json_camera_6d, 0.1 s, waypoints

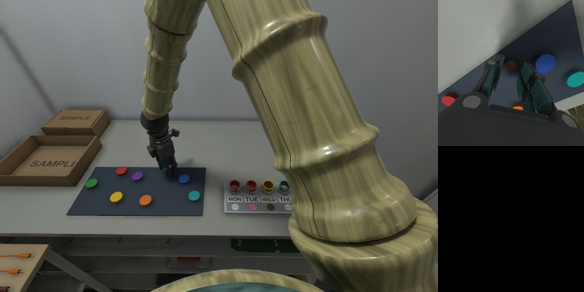R -201 83 781, 0 74 68, 64 52 -57, 37. Base. Head -24 42. Camera 639, 0 -74 -67
{"arm": {"position": [-0.201, 0.083, 0.781], "rotation": [0.771, -0.432, 0.467, 0.637, 0.521, -0.569], "gripper": 0.037}, "base": [0.000, 0.000, 0.000], "head": [-0.426, 0.738]}

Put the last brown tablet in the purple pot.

{"arm": {"position": [-0.199, 0.094, 0.794], "rotation": [0.772, -0.422, 0.476, 0.636, 0.519, -0.571], "gripper": 0.037}, "base": [0.000, 0.000, 0.000], "head": [-0.423, 0.738]}
